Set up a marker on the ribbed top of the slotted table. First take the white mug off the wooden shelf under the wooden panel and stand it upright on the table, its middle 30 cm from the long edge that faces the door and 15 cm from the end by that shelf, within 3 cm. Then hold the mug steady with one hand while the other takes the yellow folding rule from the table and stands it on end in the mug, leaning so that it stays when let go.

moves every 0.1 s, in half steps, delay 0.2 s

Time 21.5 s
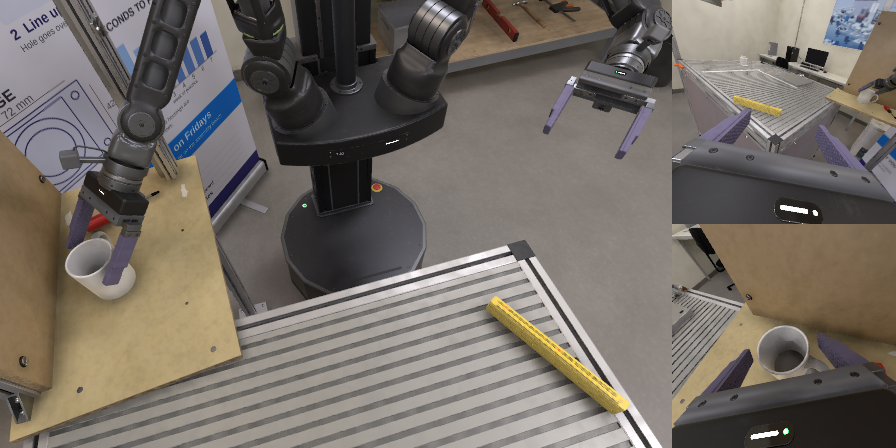C555 R384648333453566441422500562110e455552429 L600627377443527422420504560110e600571495

hold
hold
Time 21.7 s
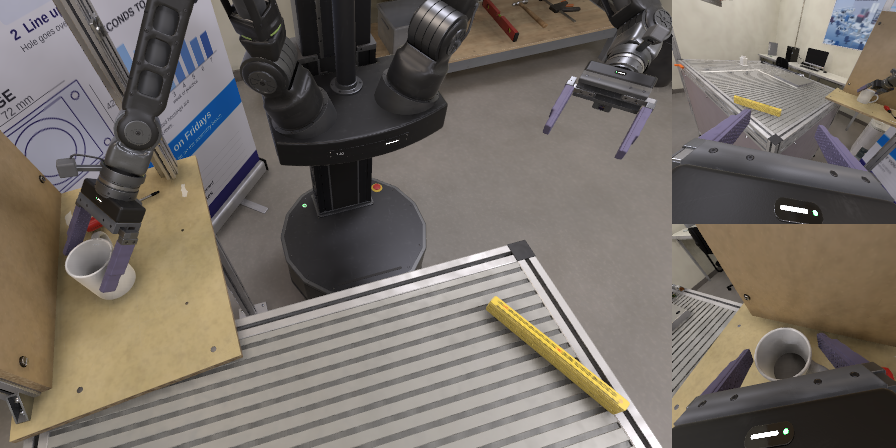C555 R383651331453566441422500562110e451553426 L600627377443527422420504560110e600571495

R499500502499500502460
R499500502499500502460
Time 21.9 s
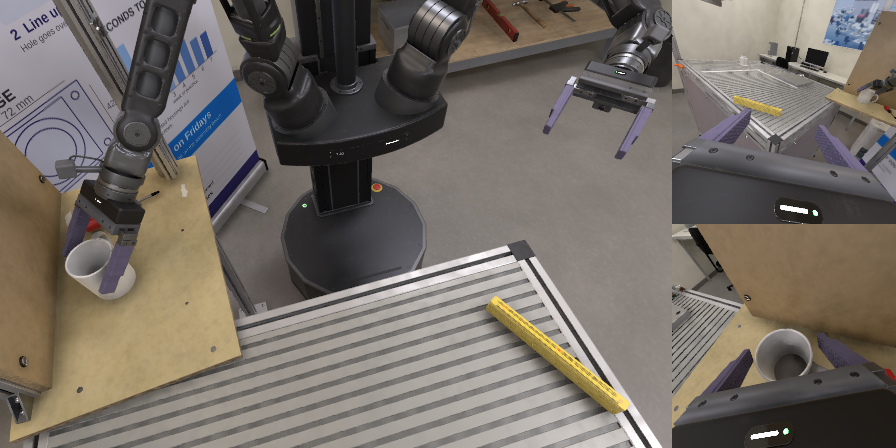C555 R383651330453566441422500562110e450553426 L600627377443527422420504560110e600571495

R499500502500500500460
R499500502501500498460
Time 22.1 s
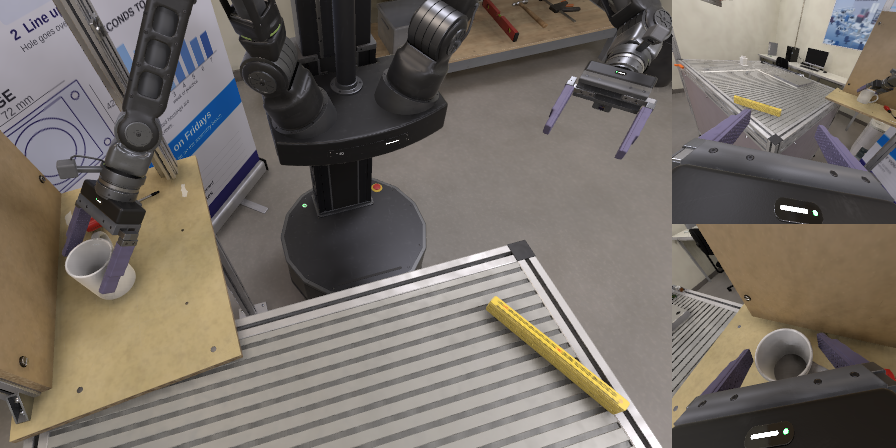C555 R383651331453565441422500562110e450553426 L600627377443527422420504560110e600571495

R499500502500500500464
hold
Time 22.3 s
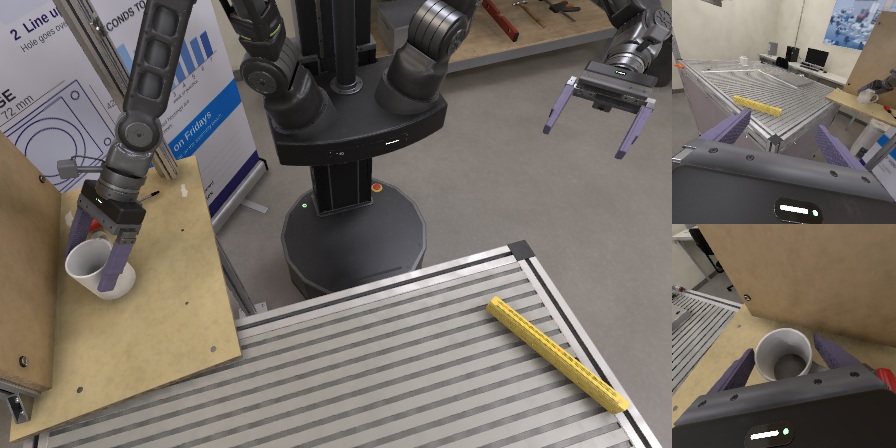C555 R383651331453565441422500562094e450553426 L600627377443527422420504560110e600571495

hold
hold
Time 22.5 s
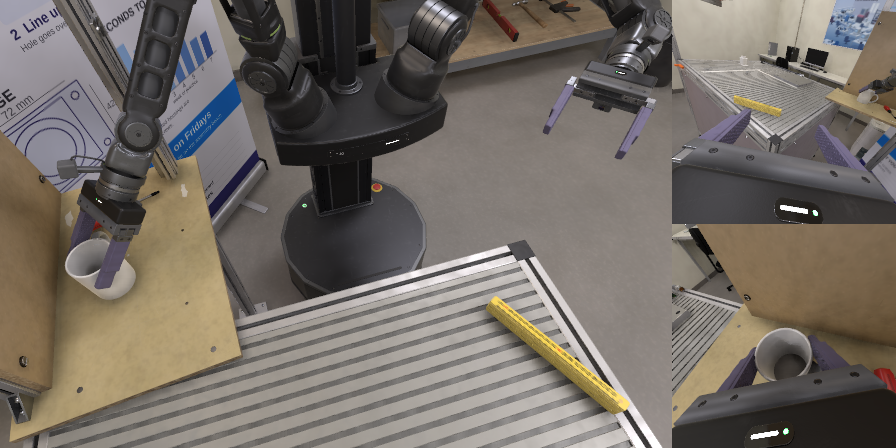C555 R383651331453565441422500562081e450553426 L600627377443527422420504560110e600571495

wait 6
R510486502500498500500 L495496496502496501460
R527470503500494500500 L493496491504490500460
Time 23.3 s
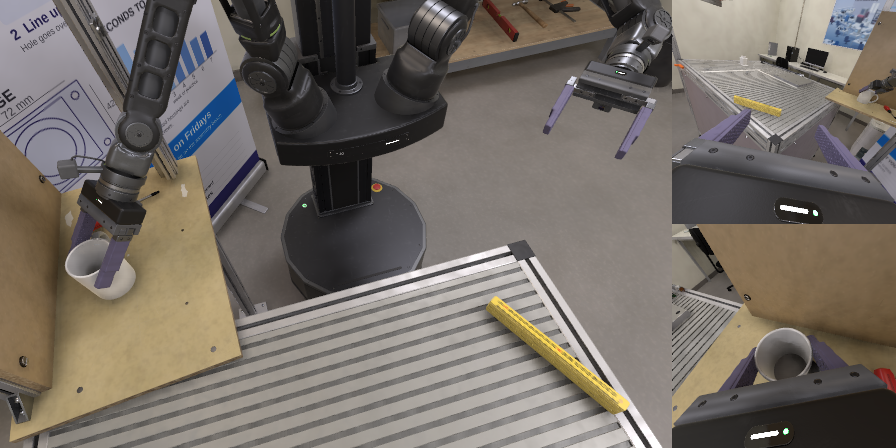C555 R383651331453565441422500562078e450553426 L600627377443527422420504560110e600571495

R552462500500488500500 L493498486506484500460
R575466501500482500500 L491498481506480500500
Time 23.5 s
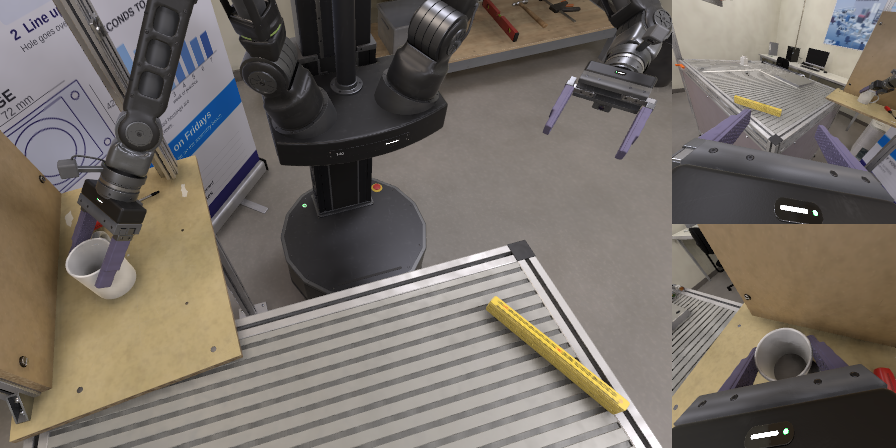C555 R384650331453566441421500561078e451553427 L600627376444527422419503559110e600571495

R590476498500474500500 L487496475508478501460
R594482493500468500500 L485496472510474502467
